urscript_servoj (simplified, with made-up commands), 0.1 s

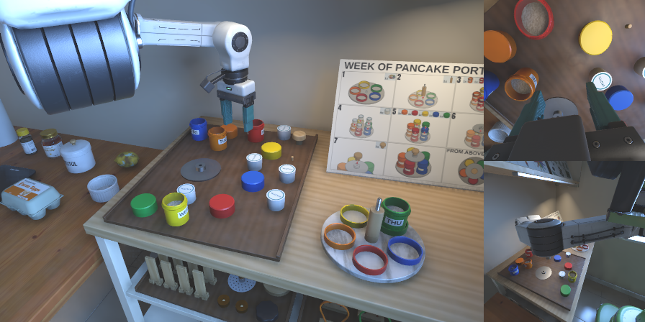R joints -48 85 101 86 -86 -79 -18, 839 24 118, 0 0 -100, -35 -94 0, 64. Torso joints 506. Base. Camera 51 -287 531, 79 31 -54, 33 -94 -5
servoj([-0.8341, 1.4871, 1.7623, 1.5012, -1.4978, -1.3710, -0.3219])
rq_move(81)
set_torso([0.506])
set_base([0.000, 0.000, 0.0000])

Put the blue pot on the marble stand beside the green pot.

servoj([-0.8710, 1.4807, 1.7573, 1.3805, -1.5168, -1.3680, -0.2173])
set_torso([0.509])
set_base([0.000, 0.000, 0.0001])
